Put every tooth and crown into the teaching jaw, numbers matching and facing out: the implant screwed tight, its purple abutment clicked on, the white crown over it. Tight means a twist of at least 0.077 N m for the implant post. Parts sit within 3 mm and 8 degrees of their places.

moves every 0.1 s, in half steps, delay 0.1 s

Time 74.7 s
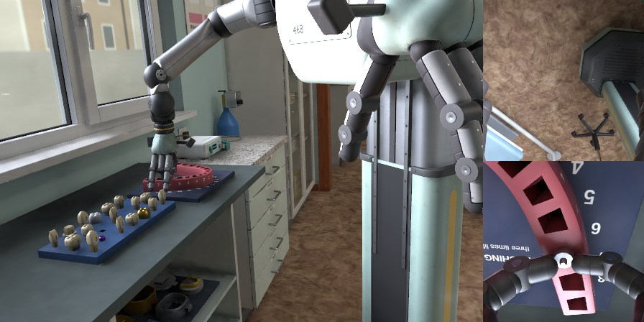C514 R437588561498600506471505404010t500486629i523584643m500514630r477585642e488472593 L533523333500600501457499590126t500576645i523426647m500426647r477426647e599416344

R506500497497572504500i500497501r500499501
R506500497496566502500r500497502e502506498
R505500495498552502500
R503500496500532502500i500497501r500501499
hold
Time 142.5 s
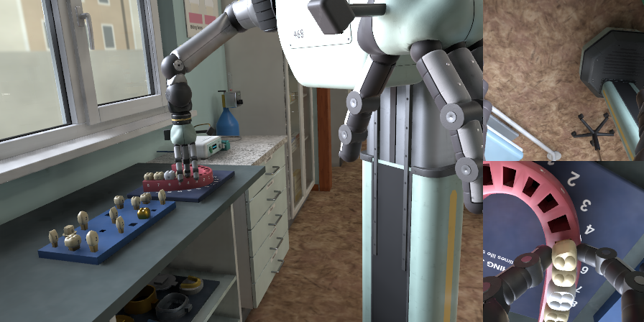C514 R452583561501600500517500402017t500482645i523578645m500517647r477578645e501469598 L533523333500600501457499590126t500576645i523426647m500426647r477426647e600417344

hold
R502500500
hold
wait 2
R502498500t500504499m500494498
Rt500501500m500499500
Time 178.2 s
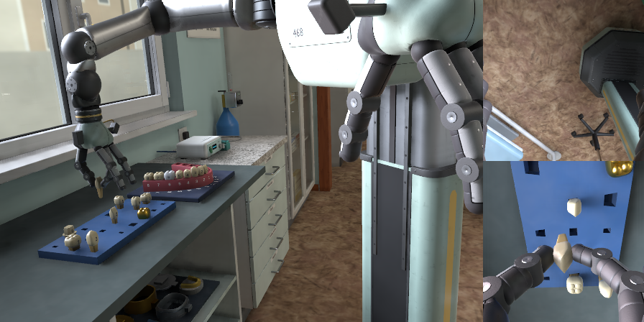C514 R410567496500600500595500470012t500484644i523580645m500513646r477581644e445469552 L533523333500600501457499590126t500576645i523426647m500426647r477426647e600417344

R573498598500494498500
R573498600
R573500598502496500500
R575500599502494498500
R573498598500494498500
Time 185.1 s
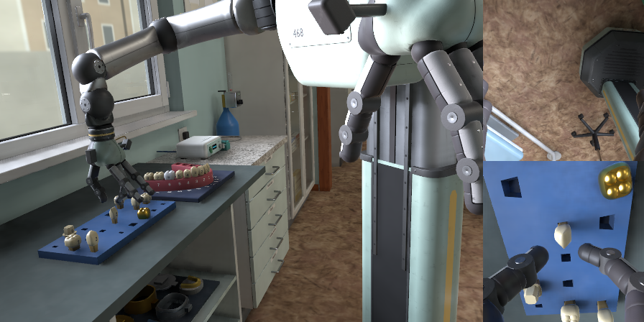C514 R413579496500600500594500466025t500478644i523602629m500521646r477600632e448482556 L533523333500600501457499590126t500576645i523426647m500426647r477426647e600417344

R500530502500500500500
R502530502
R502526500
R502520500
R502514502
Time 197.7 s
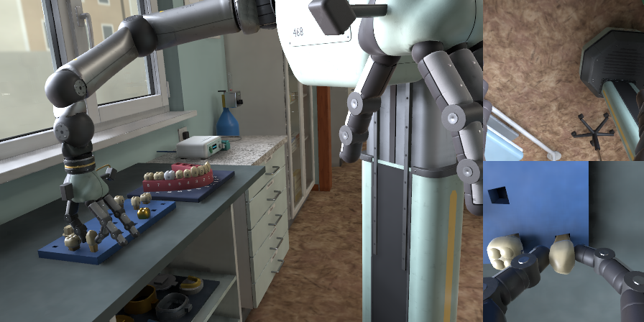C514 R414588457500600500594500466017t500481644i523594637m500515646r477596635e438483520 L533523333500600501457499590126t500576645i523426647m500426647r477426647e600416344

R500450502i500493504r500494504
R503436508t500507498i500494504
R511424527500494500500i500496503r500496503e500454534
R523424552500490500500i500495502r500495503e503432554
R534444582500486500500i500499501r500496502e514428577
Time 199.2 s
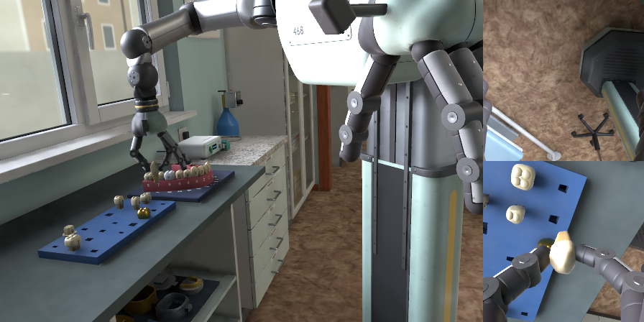C514 R438566521501600499600499507017t500481645i523587641m500516646r477579645e467470580 L533523333500600501457499590126t500576645i523426647m500426647r477426647e600416344

R533498621502474500500e611532565
R537498618502476500500e612524555
R547500615502478500500e610500545
R556498612502480500500e605472535
R562498607502480500500e600450524 Le496500499
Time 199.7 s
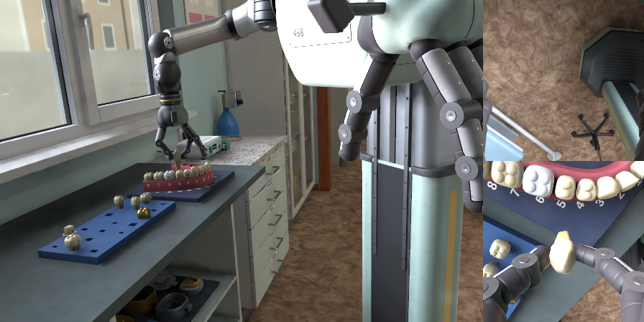C514 R449567553501600499596499529017t500481645i523587641m500516646r477578645e498475597 L533523334500600501457499590126t500576645i523426647m500426647r477426647e600417344

R559498601502482500500e588436513
R552498596502484500500e577440506
R540498582502488500500
R530500565500492500500
R522502548500496500500
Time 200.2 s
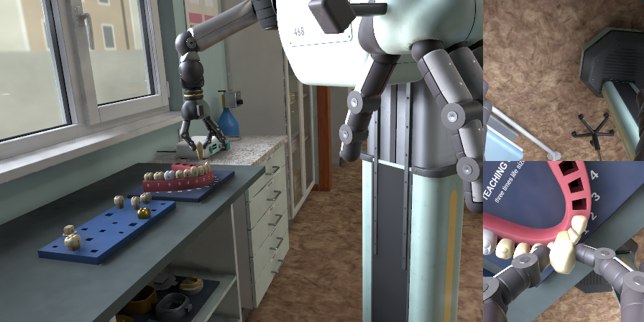C514 R462566578502600500590498543017t500481645i523587641m500516646r477578645e521461600 L533523333500600501457499590126t500576645i523426647m500426647r477426647e599416344

R514502532
R508502517500498500500
hold
hold
hold
hold
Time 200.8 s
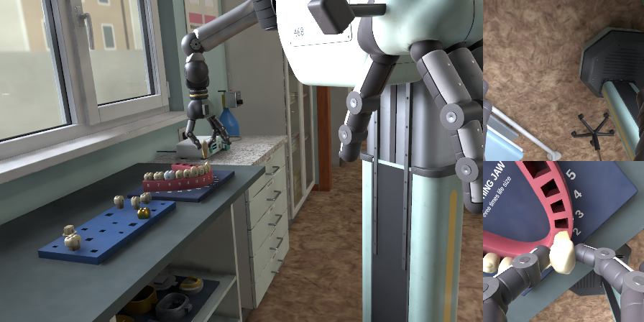C514 R464567584502600500590498545017t500481645i523587641m500516646r477578645e526460600 L533523333500600501457499590126t500576645i523426647m500426647r477426647e599416344

hold
R502498498
hold
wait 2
R504506500
R504512500500500502500
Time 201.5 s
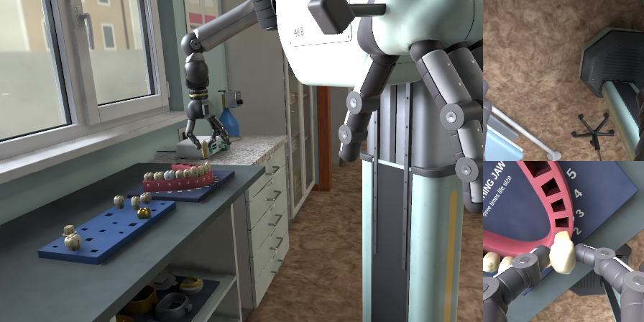C514 R464567583502600500590499544017t500481645i523587641m500516646r477578645e526460600 L533523333500600501457499590126t500576645i523426647m500426647r477426647e599416344

R502520500
R502526500500498502500
R502530500500498502500
R502532500
R502534500e488514501
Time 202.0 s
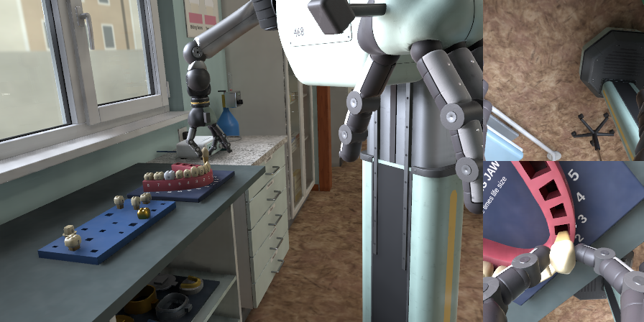C514 R464574583500600500589500545017t500481645i523587641m500516646r477578645e524461600 L533523333500600501457499590126t500576645i523426647m500426647r477426647e599416344

R502534500
R500530500
R502526502t500508497m500490497
R504518500
R502512500
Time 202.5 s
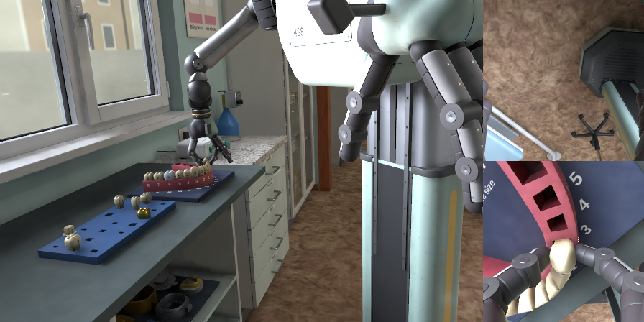C514 R464583583500600500589500545017t500481644i523587641m500516646r477578645e520463601 L533523333500600501457499590126t500576645i523426647m500426647r477426647e599416344

hold
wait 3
Rt500504499i500501499m500494498
R502498500t500499500i500501500m500499500
Rm500501500
Ri500501499
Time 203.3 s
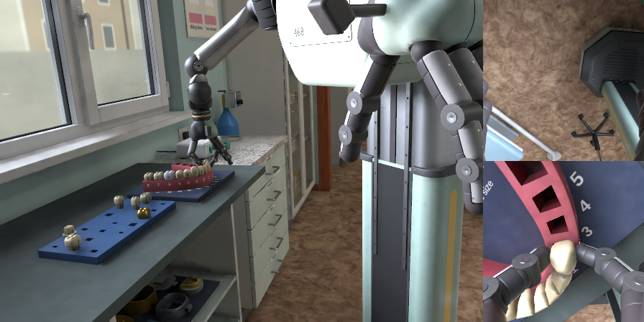C514 R464584583500600500589500545018t500481644i523586642m500517646r477578645e519464601 L533523333500600501457499590126t500576645i523426647m500426647r477426647e599416344

Rt500499500m500501500
Ri500499501m500501500
R502496500t500496500i500498502m500504500
R502490500t500496500i500499501
R502478500t500497500i500504497m500504500r500506497
R502464498i500509494r500514492
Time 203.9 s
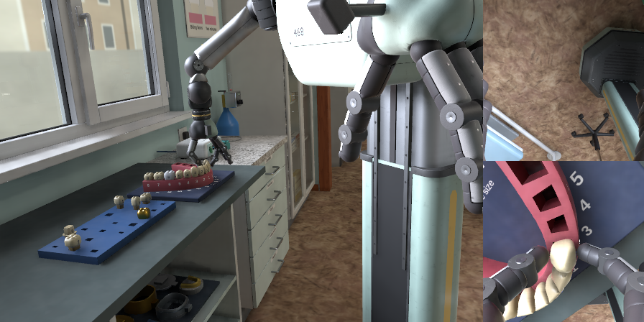C514 R464583583500600500589500545025t500477645i523585642m500520647r477578645e519463601 L533523333500600501457499590126t500576645i523426647m500426647r477426647e599416344

R492454487500504500500i500510493r500516491e514498500
R482450468500510500500i500508494r500515490
R460460440500518500500i500510492r500512491
R443478414500526500500t500499500i500508493r500509493
R435494401500534500500
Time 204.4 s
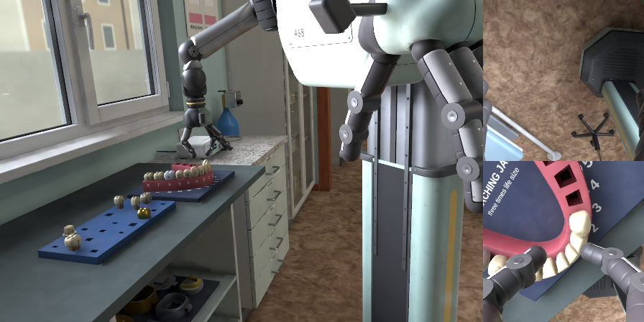C514 R460572576500600500592500538029t500476645i523596635m500523647r477597634e519463600 L533523334500600501457499590126t500576645i523426647m500426647r477426647e600417344

R433498400500538500500
R431498396498542500500i500503497
R430498394498544500500
R433500396500544500500
R433502398500544500500i500503497
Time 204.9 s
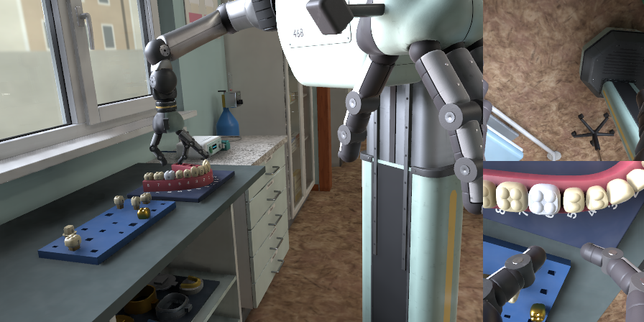C514 R441571549500600500600500504030t500475645i523600632m500523647r477602629e491470594 L533523333500600501457499590126t500576645i523426647m500426647r477426647e600417344

R437506403500538500500
R443510412500532502500e414518438
R453518427498524502500i500503498e431510444
R465522446498516502500e448510452
R482526468500510500500i500504497e468516468
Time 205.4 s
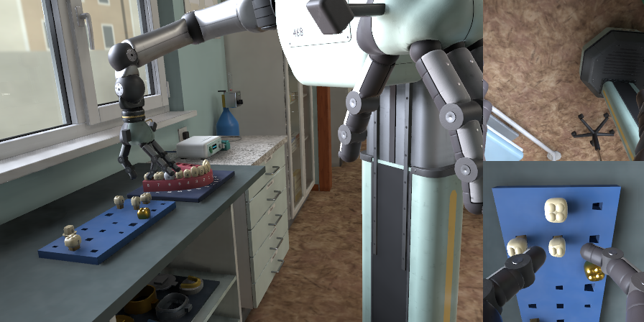C514 R425574524500600500596500471030t500475645i523599632m500523647r477602629e466476579 L533523333500600501457499590126t500576645i523426647m500426647r477426647e600417344

R492522485500506500500i500502498
R500514496
R500504500
Ri500503498
hold
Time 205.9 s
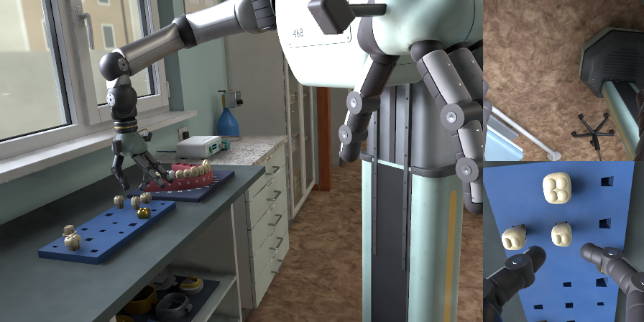C514 R422579520500600500594500466030t500475645i523600631m500523647r477602629e461479574 L533523333500600501457499590126t500576645i523426647m500426647r477426647e600417344

Ri500502498
R502504502
R500514502
R500524500
R500528500
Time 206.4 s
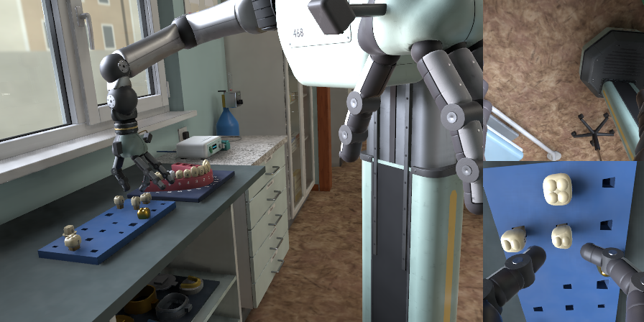C514 R422581520500600500594500466030t500475645i523603629m500523647r477602629e461479574 L533523333500600501457499590126t500576645i523426647m500426647r477426647e600417344

R502530500
R502530500
R502522502
R502514502498502502500
hold
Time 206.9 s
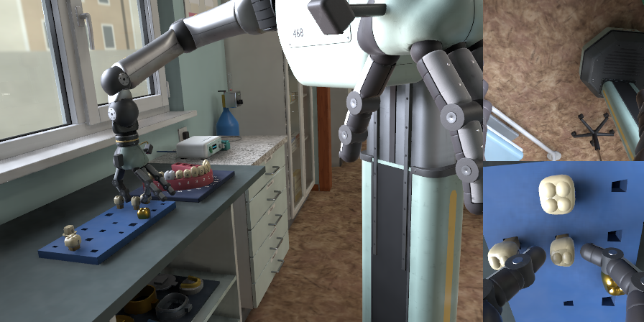C514 R421588520501600500594500466030t500475645i523603629m500523647r477602629e460482572 L533523333500600501457499590126t500576645i523426647m500426647r477426647e600417344

R502500500
hold
hold
Rt500503500m500496500
Rt500504500m500495500
Rt500504500m500495500
